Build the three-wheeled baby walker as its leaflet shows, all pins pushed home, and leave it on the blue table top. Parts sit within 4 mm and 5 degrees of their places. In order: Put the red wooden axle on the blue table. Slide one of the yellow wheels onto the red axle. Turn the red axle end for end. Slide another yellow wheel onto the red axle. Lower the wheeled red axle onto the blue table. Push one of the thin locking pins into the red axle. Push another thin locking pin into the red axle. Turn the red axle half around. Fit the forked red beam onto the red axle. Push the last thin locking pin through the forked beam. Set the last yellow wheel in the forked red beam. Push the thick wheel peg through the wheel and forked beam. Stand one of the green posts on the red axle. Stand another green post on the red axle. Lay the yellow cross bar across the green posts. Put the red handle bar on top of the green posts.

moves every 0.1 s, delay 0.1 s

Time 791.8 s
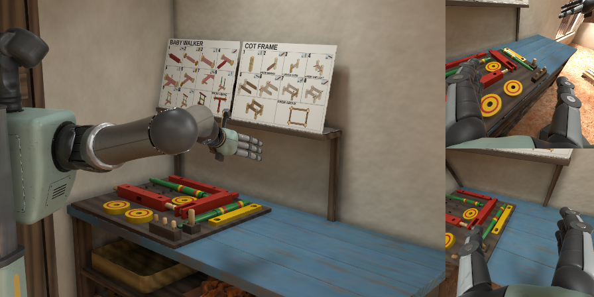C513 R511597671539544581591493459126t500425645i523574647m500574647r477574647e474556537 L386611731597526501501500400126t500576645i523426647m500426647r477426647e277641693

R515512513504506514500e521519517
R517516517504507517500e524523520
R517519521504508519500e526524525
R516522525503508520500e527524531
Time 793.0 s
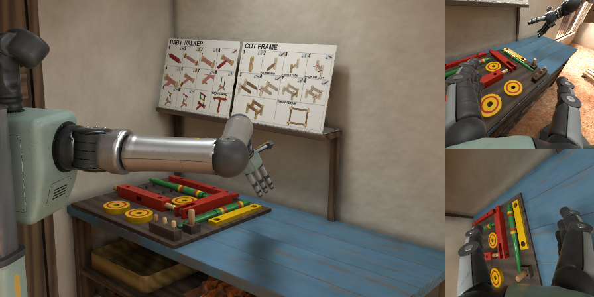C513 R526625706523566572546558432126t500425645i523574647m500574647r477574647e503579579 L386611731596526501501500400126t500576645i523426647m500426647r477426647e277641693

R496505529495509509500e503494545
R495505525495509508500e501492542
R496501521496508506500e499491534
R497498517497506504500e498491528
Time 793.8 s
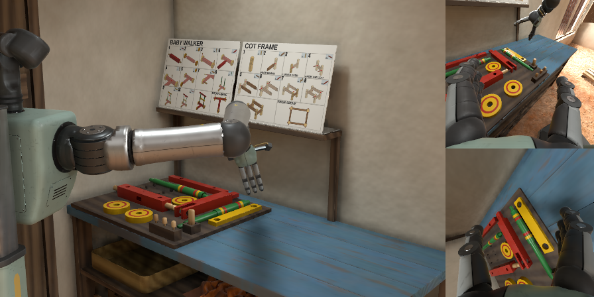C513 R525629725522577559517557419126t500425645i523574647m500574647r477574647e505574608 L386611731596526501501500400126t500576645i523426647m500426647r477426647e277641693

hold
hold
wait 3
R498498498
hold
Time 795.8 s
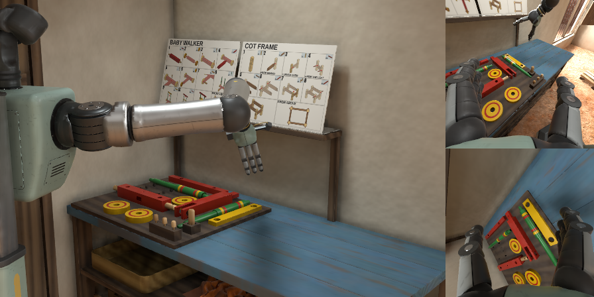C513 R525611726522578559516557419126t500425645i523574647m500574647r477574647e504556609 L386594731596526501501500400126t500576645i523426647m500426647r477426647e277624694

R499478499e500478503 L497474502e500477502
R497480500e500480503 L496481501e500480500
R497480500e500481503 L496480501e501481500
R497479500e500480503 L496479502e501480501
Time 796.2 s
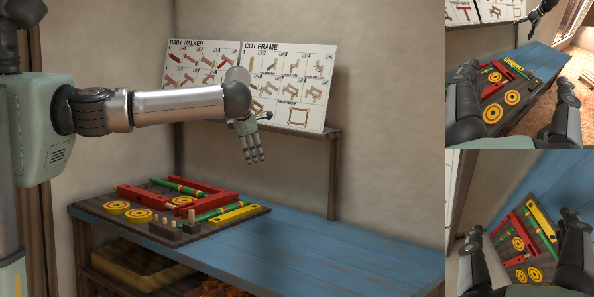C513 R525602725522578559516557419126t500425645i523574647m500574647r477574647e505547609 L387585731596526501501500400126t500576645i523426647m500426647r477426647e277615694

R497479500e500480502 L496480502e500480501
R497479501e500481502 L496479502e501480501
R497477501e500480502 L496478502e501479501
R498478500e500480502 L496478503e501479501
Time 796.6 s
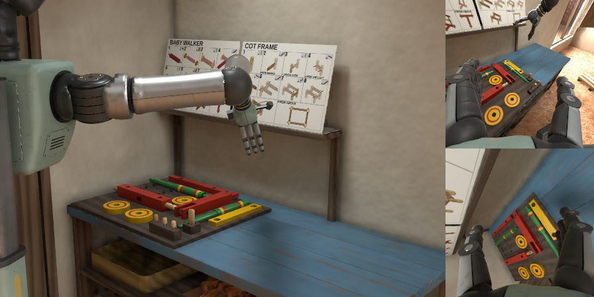C513 R525594725522577559516557419126t500425645i523574647m500574647r477574647e505539609 L387576730596526500501500400126t500576645i523426647m500426647r477426647e277606694

R497480500e500480501 L496480502e501480500
R497484500e500481501 L496483502e500481498
R498489500e500487501 L496489502e500487498
hold
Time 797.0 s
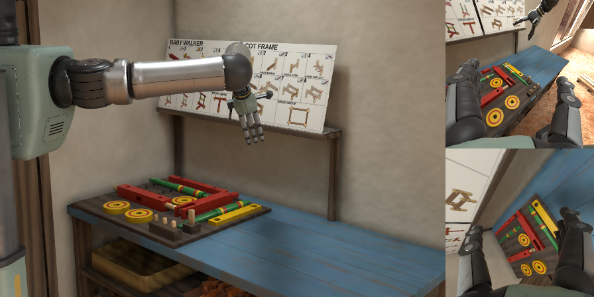C513 R525585726522578559516557419126t500425645i523574647m500574647r477574647e505530609 L387568730596526501501500400126t500576645i523426647m500426647r477426647e277597693

R497498500
hold
hold
hold
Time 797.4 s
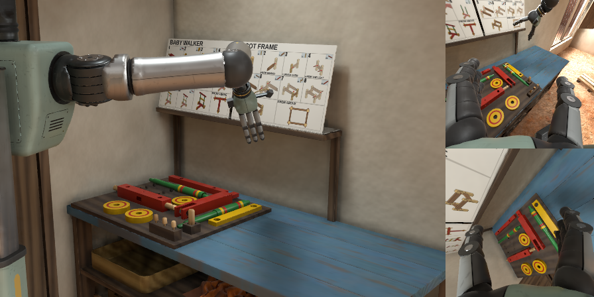C513 R525585725522578559516557419126t500425645i523574647m500574647r477574647e505528609 L387567731596526501501500400126t500576645i523426647m500426647r477426647e277596693

B500499499
B503494494
B507484486
B511473476
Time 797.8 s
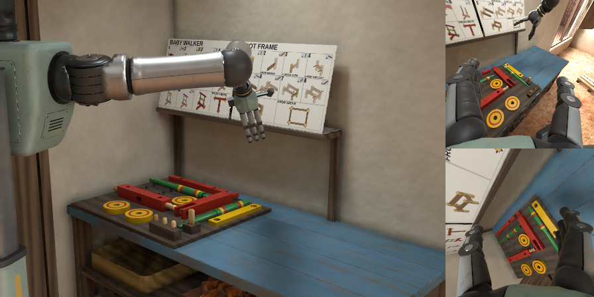C513 R527584724524577559516557419126t500425645i523574647m500574647r477574647e506528608 L388567731597526500500500400126t500576645i523426647m500426647r477426647e278596693

B514463468
B517454460
B519446454
R500498497500500500500 B520442450
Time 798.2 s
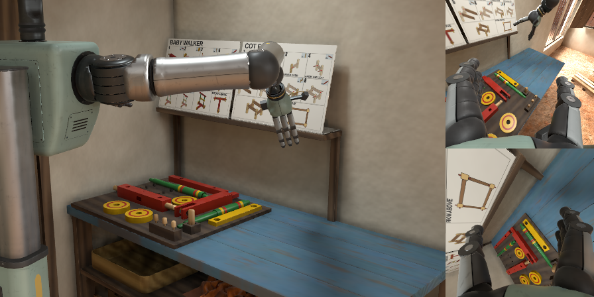C513 R559585705530578556506557418126t500425645i523574647m500574647r477574647e522529594 L421567728596526490489500401126t500576645i523426647m500426647r477426647e304596701

B521440448
B522439446
B521442448
B520444450
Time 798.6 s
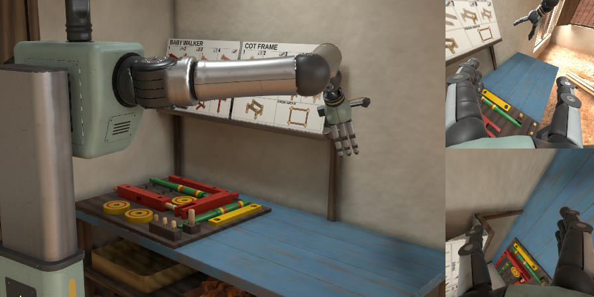C513 R600585671538578550493556418126t500425645i523574647m500574647r477574647e546528568 L469567715593526474474500404126t500576645i523426647m500426647r477426647e347596707

B518450456
B516457462
B514465469
B510475478
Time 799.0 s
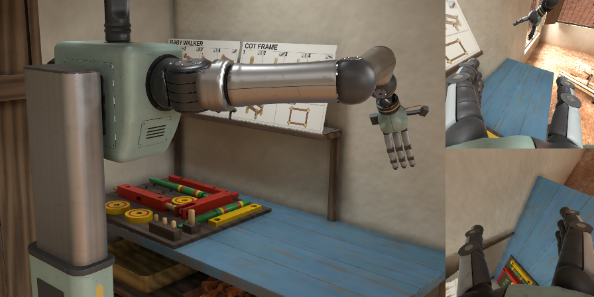C513 R630585638544578545482557419126t500425645i523574647m500574647r477574647e563528541 L505567698589527463461500408126t500576645i523426647m500426647r477426647e386596707

B506486487
hold
hold
hold
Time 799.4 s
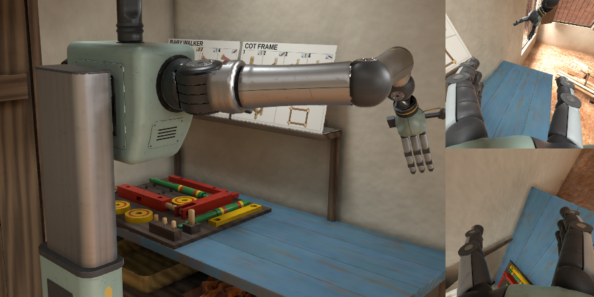C513 R636585630545578543480556420126t500425645i523574647m500574647r477574647e568528533 L513567694588526460458500409126t500576645i523426647m500426647r477426647e398596706

hold
hold
hold
hold
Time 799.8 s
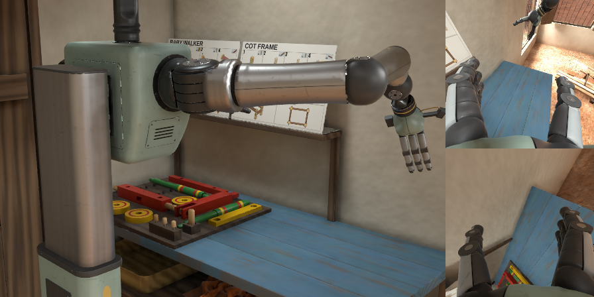C513 R636585630546578543480556420126t500425645i523574647m500574647r477574647e568528533 L513567694588526460458500409126t500576645i523426647m500426647r477426647e398596706

hold
hold
hold
L498500503502500502500t500497500i500503500m500503500r500503500e499493507
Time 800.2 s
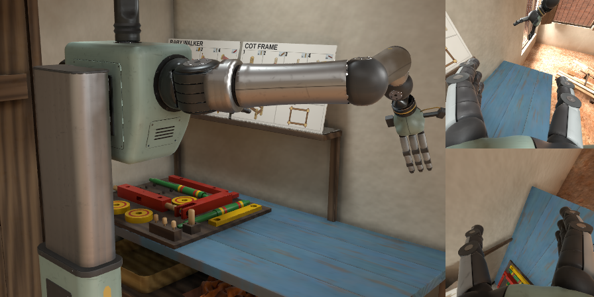C513 R636584630546578543480556420126t500425645i523574647m500574647r477574647e568528533 L513567694588526460458500409126t500576645i523426647m500426647r477426647e398596706

L497501507504500505500t500494500i500506500m500506500r500506500e496483515
L495502514507500509500t500491500i500509500m500509500r500509500e494471525
R498499500 L492504520510501512500t500490500i500510500m500510500r500510500e494460531
L491505524511501513500t500490500i500510500m500510500r500510500e494453531
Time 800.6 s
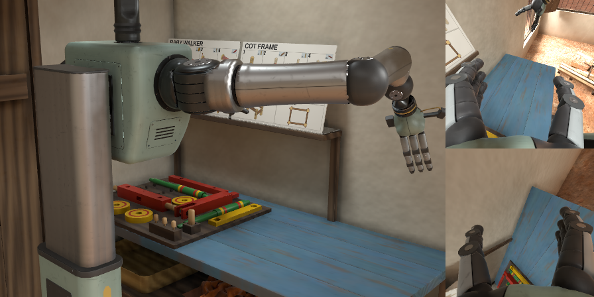C513 R636585630546578543480556420126t500425645i523574647m500574647r477574647e568528533 L512568699585538462458503409116t500568645i523434647m500434647r477434647e396589712

L490505525512500514500t500492500i500511500m500511500r500511500e496450528
L488507525512500515500t500494500i500511500m500511500r500511500e498451524
L486509525512501515500t500494500i500511500m500511500r500511500e500453520
L484512526512502515500t500493500i500511500m500511500r500511500e501457515
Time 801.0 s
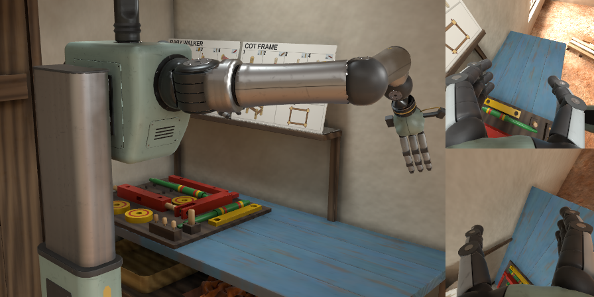C513 R636585630546578543480556420126t500425645i523574647m500574647r477574647e568528533 L508572710573561470456510411094t500559646i523447647m500447647r477447647e394568725

L481515528512502516500t500492500i500511500m500511500r500511500e503459512
L479518528511501516500t500492499i500504500m500504500r500504500e501462509
L476520528511501516500t500491499i500505500m500505500r500505500e499466506
L474521529511502516500t500490500i500504500m500504500r500504500e501465505
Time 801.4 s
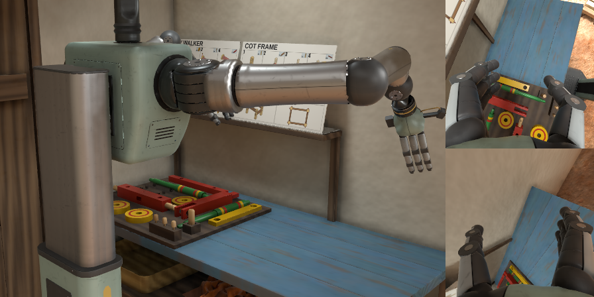C513 R636585630546578543480556420126t500425645i523574647m500574647r477574647e568528533 L500580723556581481451514414076t500551645i523457647m500457647r477457647e393551730

L474522529511503516500t500494500i500500499m500500499r500500499e502466503
L472524529511503516500t500495500i500504500m500504500r500504500e503468502
L471525529510502516500t500501500i500501500m500501500r500501500e505472501
L471526528510502515500t500499500i500502500m500502500r500502500e507477500
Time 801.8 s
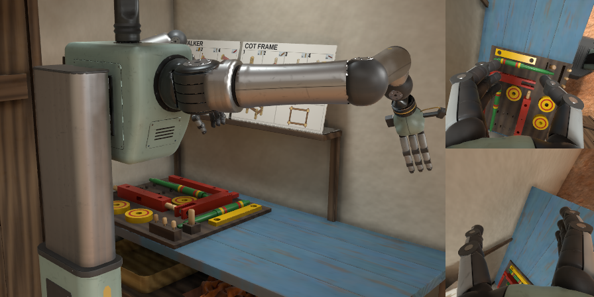C513 R636584630546578543480556420126t500425645i523574647m500574647r477574647e568528533 L488590736535594493444515419066t500544645i523461647m500461647r477461647e393536731

L471527527509502514500t500496500e506481500
L469528526508502514500t500491499i500505500m500505500r500505500e506484500
L467529526508502513500t500499500i500501500m500501500r500501500e506483499
L465531526507502513500t500499500e507485499
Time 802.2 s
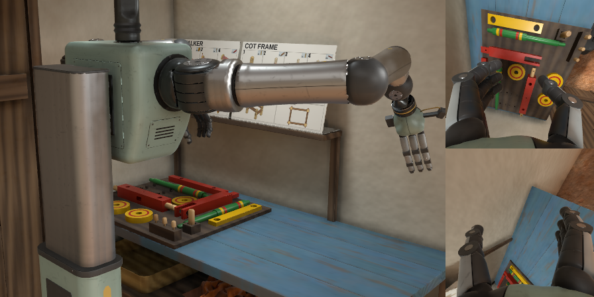C513 R636585630546578543480556420126t500425645i523574647m500574647r477574647e568528533 L475603749514599505438513423059t500540645i523463647m500463647r477463647e394527731

L465531525506502512500i500498500m500498500r500498500e508487499
L464533525506502512500e511491500
L463533525506502511500e511500501
L464533522506502510500
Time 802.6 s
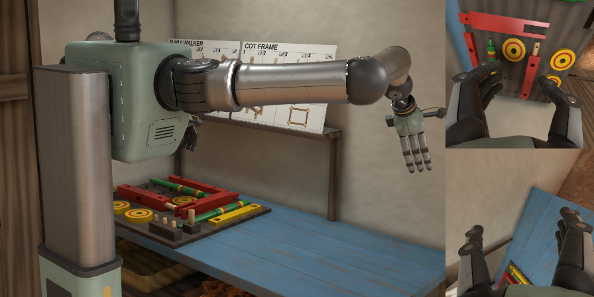C513 R636584630546578543480556420126t500425645i523574647m500574647r477574647e568528533 L460617761496599514434508425060t500540645i523462647m500462647r477462647e396521731

L463534519505502510500
L462534517504501509500
L461536514504501507500
L461536511503501506500
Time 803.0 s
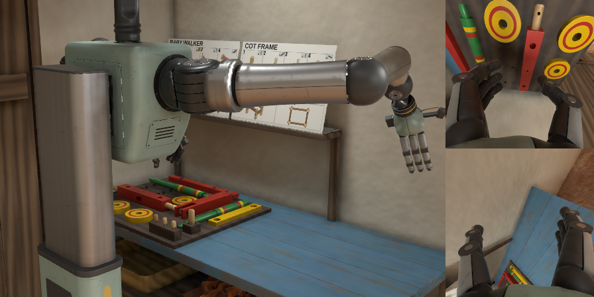C513 R636585630546578543480556420126t500425645i523574647m500574647r477574647e568528533 L444633770483596520431503427061t500540645i523462647m500462647r477462647e397527731

Re501500503 L461536509503501505500e490525500
L468535507502501504500e491525499
L476533506501501502500e496522499
L486526504e499520499
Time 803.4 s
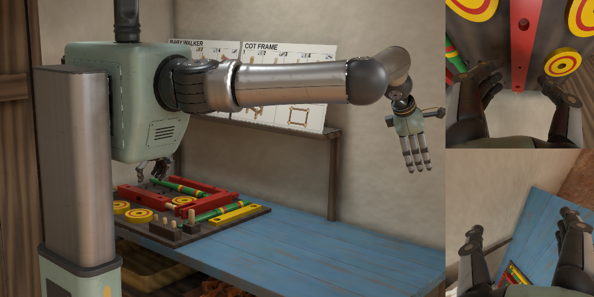C513 R636584630546578543480556420126t500425645i523574647m500574647r477574647e568528533 L429649774476594524430500428061t500540645i523462647m500462647r477462647e393536731

L494518502
L498509501
hold
hold
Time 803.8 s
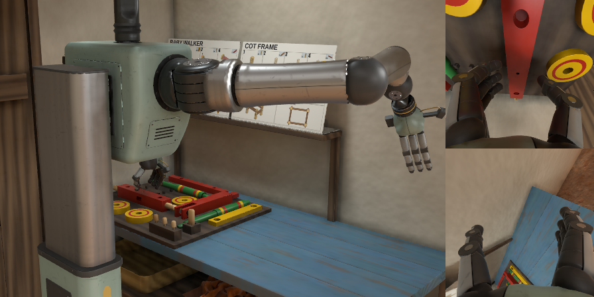C513 R636585630546578543480556420126t500425645i523574647m500574647r477574647e568528533 L426656776476594524430501429061t500540645i523462647m500462647r477462647e392542731

hold
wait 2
L500499498
hold
L499499499
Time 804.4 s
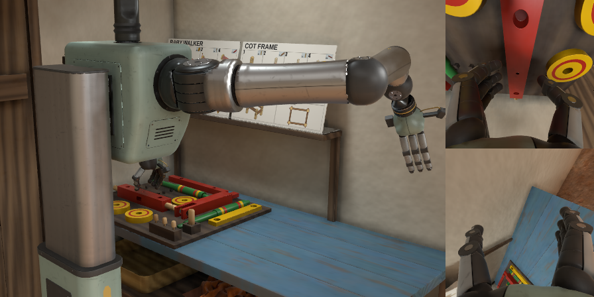C513 R636585630546578543480556420126t500425645i523574647m500574647r477574647e568528533 L426656775476594524430501429061t500540645i523462647m500462647r477462647e392542731

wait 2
L499499499
L500501499
L502504499
L503509499499499501500
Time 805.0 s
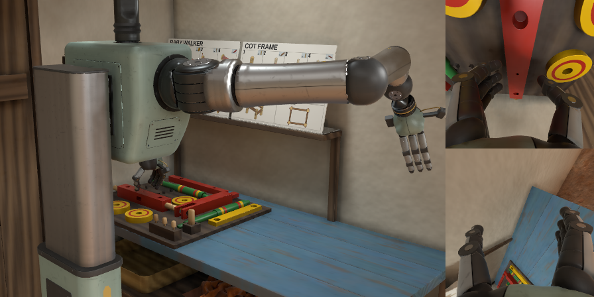C513 R636584630546578543480556420126t500425645i523574647m500574647r477574647e568528533 L426656775476594524430501429061t500540645i523462647m500462647r477462647e392542731

L504514499
L503516499
L500515500
L498512501
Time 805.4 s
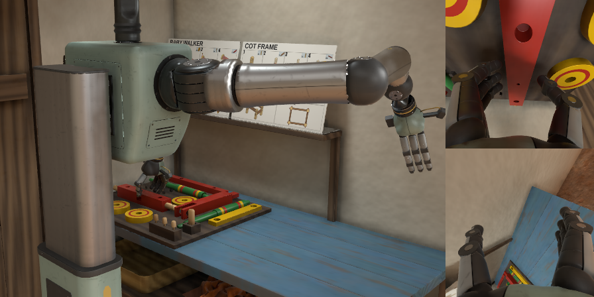C513 R636585630546578543480556420126t500425645i523574647m500574647r477574647e568528533 L428663775475594523431499428061t500540645i523462647m500462647r477462647e397546731

L498508501
L498504500
hold
hold
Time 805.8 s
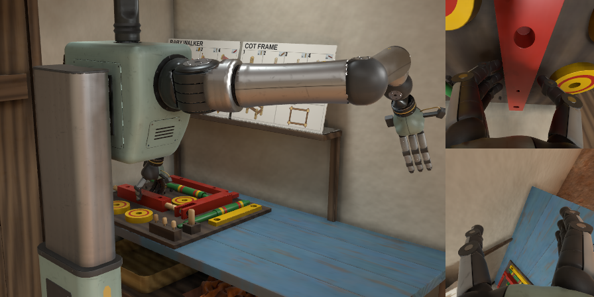C513 R636585630546578543480556420126t500425645i523574647m500574647r477574647e568528533 L427666776475594523431499428061t500540645i523462647m500462647r477462647e398548731

hold
Lt500496500i500503500m500503500r500503500
Lt500495500i500505500m500505500r500505500
Lt500495500i500505500m500505500r500505500
Lt500495500i500505500m500505500r500505500
Lt500495500i500505500m500505500r500505500
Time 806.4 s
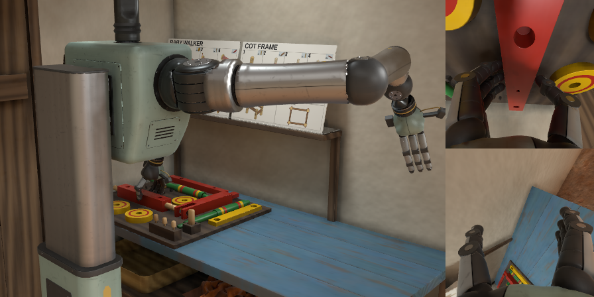C513 R636585630546578543480556420126t500425645i523574647m500574647r477574647e568528533 L427666776475594523431499428052t500536645i523466647m500466647r477466647e398548731

Lt500495500i500505500m500505500r500505500
Lt500495500i500505500m500505500r500505500
Lt500495500i500501500m500501500r500505500
Lt500494500i500499500r500501500
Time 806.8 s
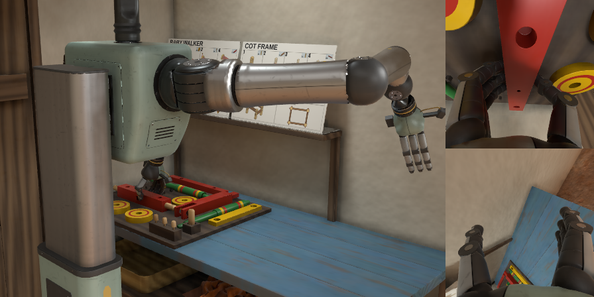C513 R636585630546578543480556420126t500425645i523574647m500574647r477574647e568528533 L427666776475594523431499428043t500531645i523471647m500471647r477471647e398548731

Lt500491498i500505499m500505499r500504499
Lt500483495i500511498m500511498r500510498
Lt500476491i500515496m500515496r500515496
hold
Lt500475491i500515496m500515496r500515496
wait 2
L499493499
L500486499
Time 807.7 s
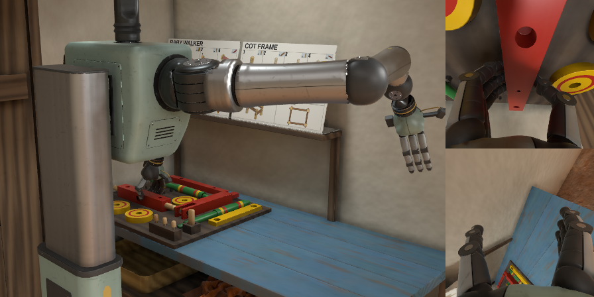C513 R636585630546578543480556420126t500425645i523574647m500574647r477574647e568528533 L427666776475594523431499428039t500529645i523472646m500472646r477472647e398548731

L501477499499501500500
L503471497498503500500
L508470494497507500500
L512474491496511500500e502485502
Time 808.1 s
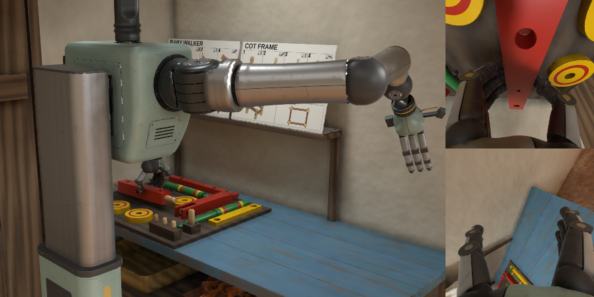C513 R636584630546578543480556420126t500425645i523574647m500574647r477574647e568528533 L428658775476595522429498430039t500529645i523472646m500472646r477472647e395544731

L517477489495515500500
L519479488495517501500
L520480488494517501500
L519480488494517500500
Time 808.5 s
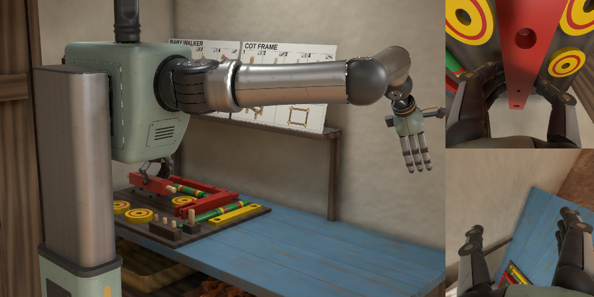C513 R636585630546578543480556420126t500425645i523574647m500574647r477574647e568528533 L435648771480596520416494447039t500529645i523472646m500472646r477472647e394538731

L520481487494517500500
L521483486495517500500
L524485485495518499500
L525487484495518499500
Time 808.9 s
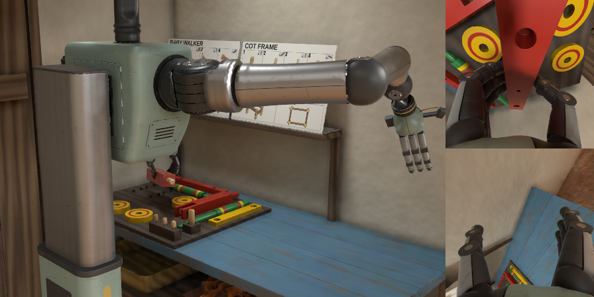C513 R636584630546578543480556420126t500425645i523574647m500574647r477574647e568528533 L445641765485598516405490471039t500529645i523472646m500472646r477472647e396534732

L526488483496518499500e516491501
Re501500503 L527490482496517499500
L529492482497517499500e520494500
L529494481497518499500
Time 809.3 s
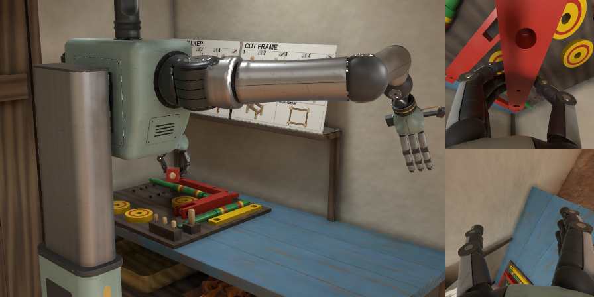C513 R636584630546578543480557420126t500425645i523574647m500574647r477574647e568527533 L457636758491599512400491499039t500529645i523472646m500472646r477472647e401531732

L531490482497518498500
L528493481496517498500
L530493481496518497500
L530493481497518498500
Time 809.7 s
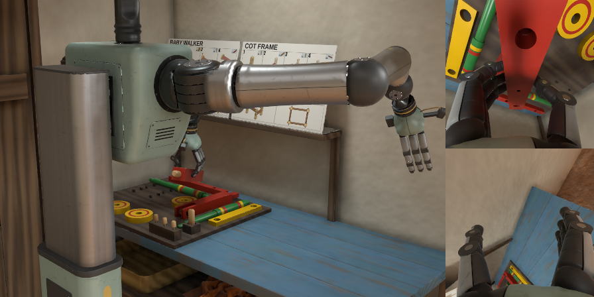C513 R636585630546578543480556420126t500425645i523574647m500574647r477574647e568529533 L470634750496600509404493526039t500529645i523472646m500472646r477472647e408529731

L529493482497518498500
L530494481497518497500e525496496
L530496481497518497500
L530497482498518497500
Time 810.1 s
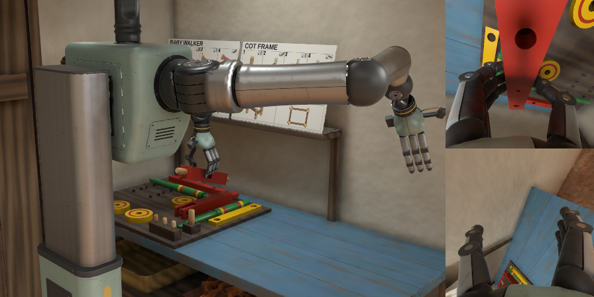C513 R636585630546578543480556420126t500425645i523574647m500574647r477574647e568529533 L484632741500600504415498552039t500529645i523472646m500472646r477472647e417528730

L530499482498518497500
L529500481499518496500
L529501481499518496500
L529502481499518496500
